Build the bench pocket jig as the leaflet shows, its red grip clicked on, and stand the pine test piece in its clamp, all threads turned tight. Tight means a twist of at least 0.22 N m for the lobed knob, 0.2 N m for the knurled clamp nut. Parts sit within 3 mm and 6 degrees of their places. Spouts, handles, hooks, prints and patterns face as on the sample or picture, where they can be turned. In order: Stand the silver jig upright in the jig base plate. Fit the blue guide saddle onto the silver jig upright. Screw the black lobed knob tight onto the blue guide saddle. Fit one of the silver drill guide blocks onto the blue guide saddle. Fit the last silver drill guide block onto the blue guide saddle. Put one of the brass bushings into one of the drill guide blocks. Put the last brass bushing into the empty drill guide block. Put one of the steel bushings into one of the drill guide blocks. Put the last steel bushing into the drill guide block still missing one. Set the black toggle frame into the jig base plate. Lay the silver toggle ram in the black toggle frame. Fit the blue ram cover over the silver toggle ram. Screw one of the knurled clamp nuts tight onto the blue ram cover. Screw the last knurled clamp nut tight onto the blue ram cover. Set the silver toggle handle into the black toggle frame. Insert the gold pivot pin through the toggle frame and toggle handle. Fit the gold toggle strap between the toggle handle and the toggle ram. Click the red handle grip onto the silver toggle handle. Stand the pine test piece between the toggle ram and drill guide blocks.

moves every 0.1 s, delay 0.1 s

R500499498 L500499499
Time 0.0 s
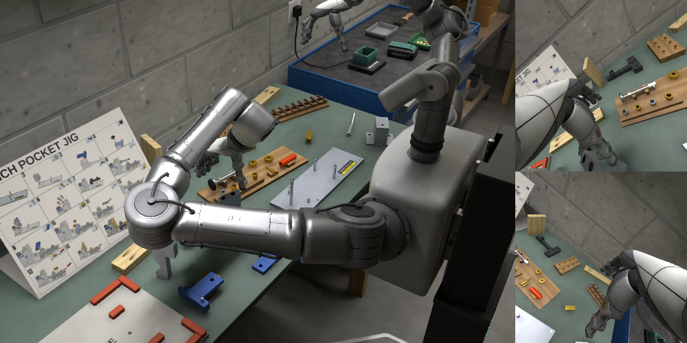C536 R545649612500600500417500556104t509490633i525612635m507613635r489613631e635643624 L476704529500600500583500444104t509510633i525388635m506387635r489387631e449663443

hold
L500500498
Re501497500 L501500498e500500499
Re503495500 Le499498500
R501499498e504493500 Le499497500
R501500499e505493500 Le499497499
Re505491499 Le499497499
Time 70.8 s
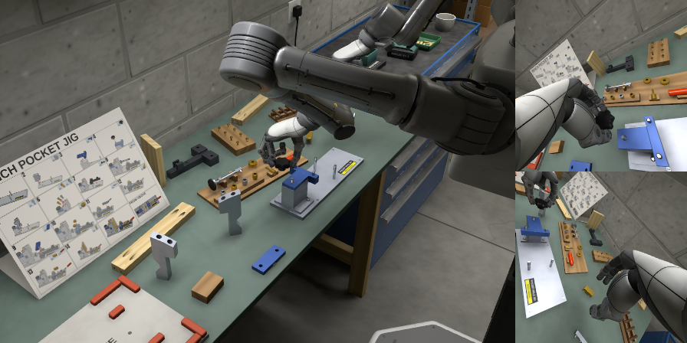C536 R562685615500600500400500498052t513517634i525585636m507585635r489544571e656584639 L515698536499600499598501479035t514477634i526425635m506425635r489453560e497596471

L514515499500494500500t500479495e498530511
L506508499t500479495
Lt500479495
Lt500479495
Lt500479495
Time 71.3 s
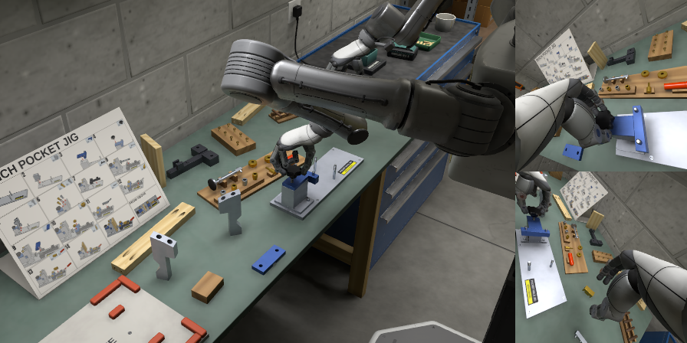C536 R562685614500600500400500498052t513517634i525585636m507585635r489544571e656584639 L521704536499600499599501487035t514477634i526425635m506425635r489453560e496607478

L500499499t500479495
L499500498t500479495
L498502498501499500500t500479495
L498504498t500479495
L499506498t500479495
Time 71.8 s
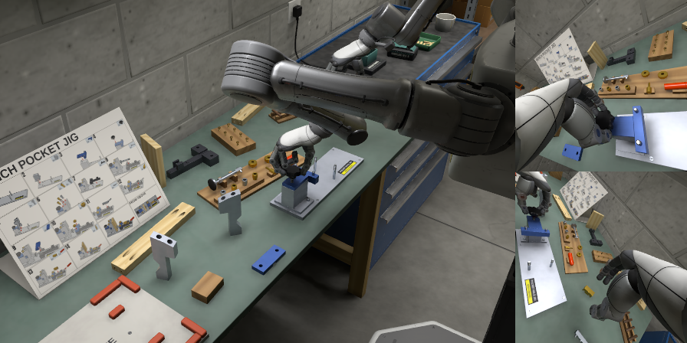C536 R562685615500600500400500498052t513517634i525585636m507585635r489544571e656584639 L520704536499600499599501487035t514477634i526425635m506425635r489453560e496607478

L501507498t500479495
L501506499t500479495
L500503499t500479495
Lt500479495
Lt500479495
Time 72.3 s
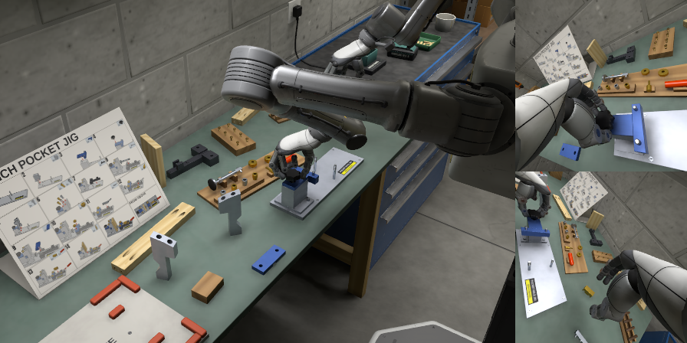C536 R562685614500600500400500498052t513517634i525585636m507585635r489544571e656584639 L520707536499600499599501488035t514477634i526425635m506426635r489453560e496610478

Lt500479495
L500501499500502500500t500479495
L500500499500509500500t500479495
L500500499500520500500t500479495e496495484
L500501500500536500500t500479495e495490473
L500501500500548500500t500479495
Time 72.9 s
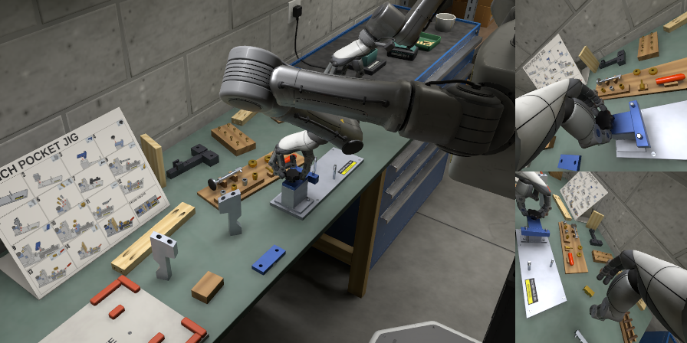C536 R562685615500600500400500498052t513517634i525585636m507585635r489544571e656584639 L520707536499600499595501468035t514477634i526425635m506426635r489453560e495609475

L500501500500554500500t500479495
L500501499501556499500t500479495e497496447
L501500499501556499500t500478495
L501500499501555500500t500478495m501509497
L501501500501555500500t500478495
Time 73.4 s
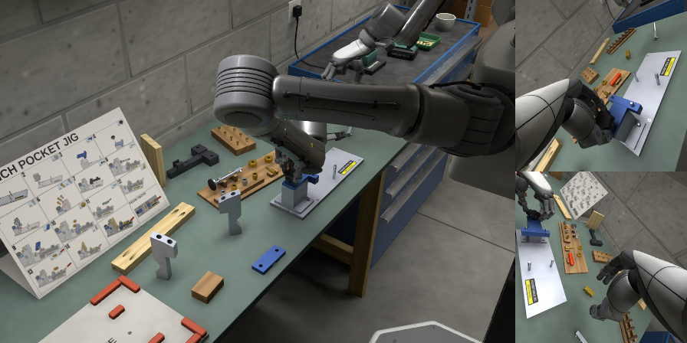C536 R562685614500600500400500498052t513517634i525585636m507585635r489544571e656584639 L520707537499600500527500404035t514478634i526426635m506426635r489453560e493603453

L501500500500555500500t500478495m500509497
L501500500500555499500t500478495i498508498
L501501500500555499500t500478495e500500524
L501501499500555500500t500478495
L500501499499555500500t500478495
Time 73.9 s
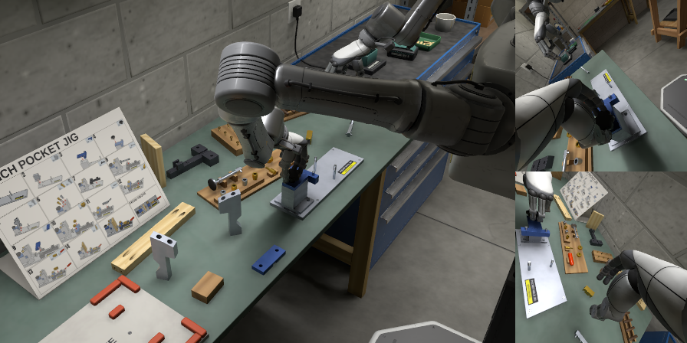C536 R562685614500600500400500498052t513517634i525585636m507585635r489544571e656584639 L521707537499600501442501418035t514478634i525426635m507426635r489453560e494599454

L500501500499555500500t500478495
L501501500499555500500t499479495i499509498e504515544
L501501499499554500500t499479495m500510497
L501501499499554500500t499479495
L501501499499555500500t499479495
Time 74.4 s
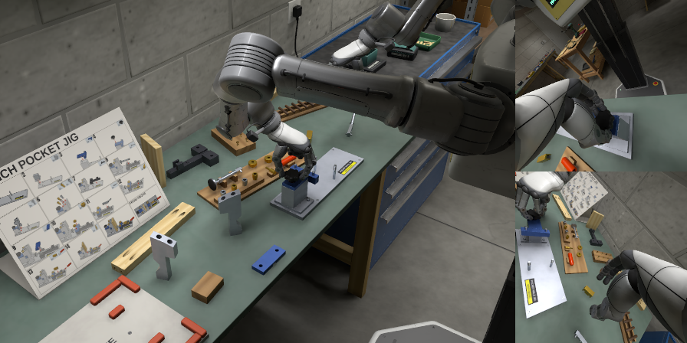C536 R562685614500600500400500498052t513517634i525585636m507585635r489544571e656584639 L521707536500600502401500512035t514477634i526425635m507426635r489453560e496603474

L501501499500555501500t499479495
L501501499500555501500t499479495e516504540
L501501499499555501500t499479495
L500501499499555501500t499479495
L500501499499552501500t499479495
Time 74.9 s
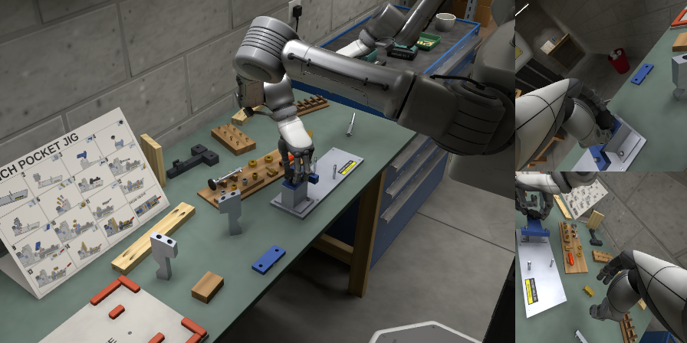C536 R562685615500600500400500498052t513517634i525585636m507585635r489544571e656584639 L521707536501600501456500590035t514477634i526425635m507426635r489453560e503603495

L500501500499543501500t499479495
L500501500500531500500t499479495
L500500499500516500500t499479496i498510498
Lt499480495
Lt499479495
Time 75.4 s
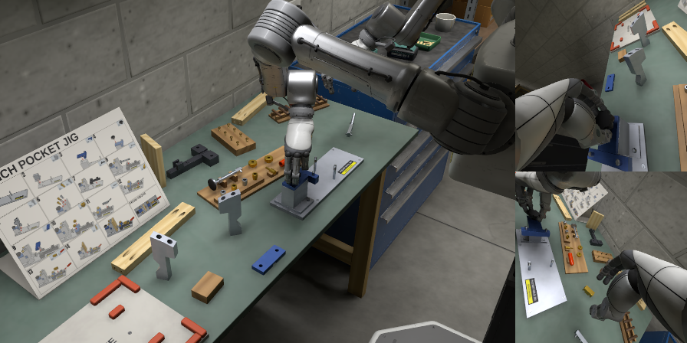C536 R562685614500600500400500498052t513517634i525585636m507585635r489544571e656584639 L520707536501600500510500599035t514477634i525425635m507425635r489453560e509598504

Lt499479495
L501501499t499486498i499507499m500507498
Lt500497500i500502500m500502500
Lt500501500i500499500m500499500
hold
Lt500501500i500499500m500499500
hold
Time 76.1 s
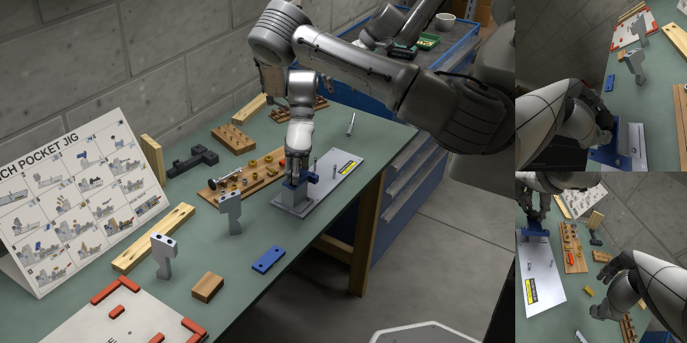C536 R562685615500600500400500498052t513517634i525585636m507585635r489544571e656584639 L521707536501600499510501599039t514479634i525423636m507423636r489453560e510598504

Lt499504500i500497500m500497500
Lt499506499i500492499m500491499r500502504
Li500492499m500490499r500503507
Lt500502500i500495500m500494500r500503507
Lm500499500r500501506
Lr500500504
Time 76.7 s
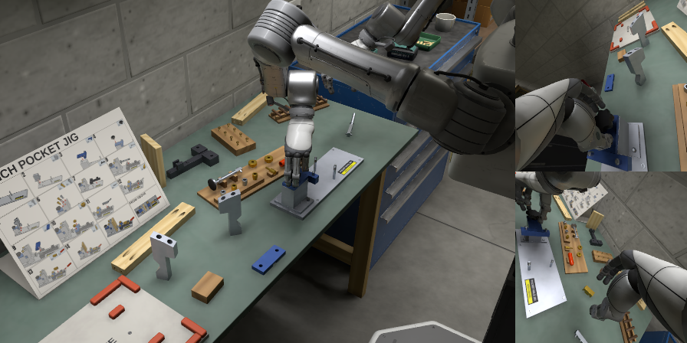C536 R562685615500600500400500498052t513517634i525585636m507585635r489544571e656584639 L521708536501600499510500599054t513484634i525415635m507414635r489456566e510598505

Lm500501500r500500503
hold
L502499496500499500500
L506499488501495501500e499496497
L510499482501491501500
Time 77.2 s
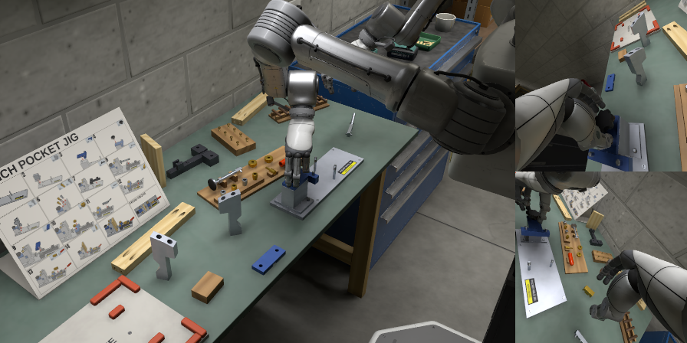C536 R562685615500600500400500498052t513517634i525585636m507585635r489544571e656584639 L521707535501600500509500600054t513484634i525414635m507414635r489456571e510598504

L513498483500490501500
L513499485500489500500
L509499486500489500500t501495500
L504500486500489499500t501494500
L499500486500489499500t501493500
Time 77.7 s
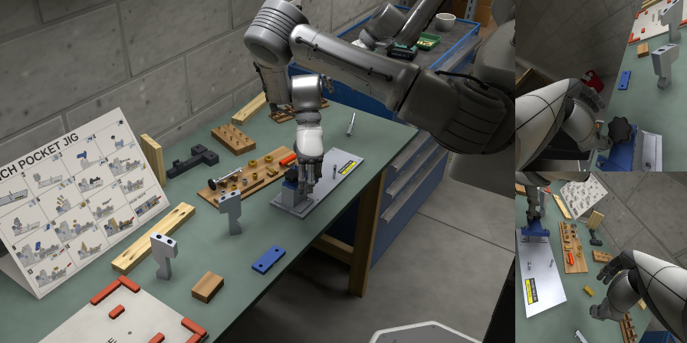C536 R562685615500600500400500498052t513517634i525585636m507585635r489544571e656584639 L527707528499600500490499600058t512488634i525414635m507414635r489456571e508596500

L494500486500489500500t501492499
L488500487500488500500t502491499
L481500490500487500500t501493499
L479501495500487500500t500502500
L483501500500488500500t499507501
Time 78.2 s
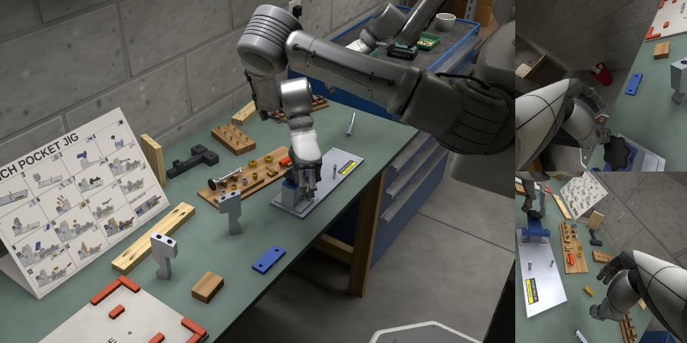C536 R562685614500600500400500498052t513517634i525585636m507585635r489544571e655584639 L523707522500600500472500596043t515473632i525414635m507414635r489456571e503597492

L488501504500488500500t498510502
L492500506500489500500t498512502
L495499509500489500500t498512501
L498499512500489500500t498512501
L503499514500489500500t498511500
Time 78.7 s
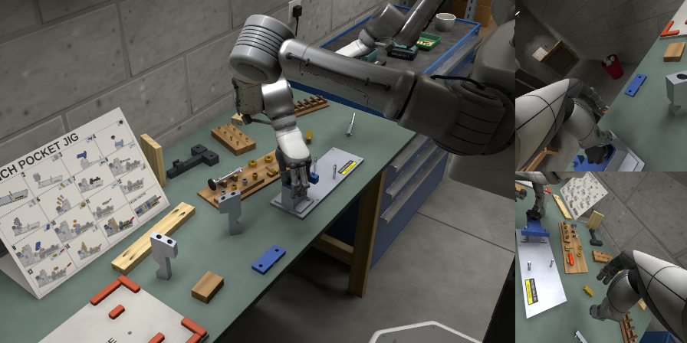C536 R562685614500600500400500498052t513517634i525585636m507585635r489544571e656584639 L518707525500600500452500588050t514480634i525414635m507414635r489456571e501600488

L507500516500490500500t498510500
L513500516501490500500
L517499515501490500500t500501500
L518498512500490500500t500497500
L518499508500490499500t501495500
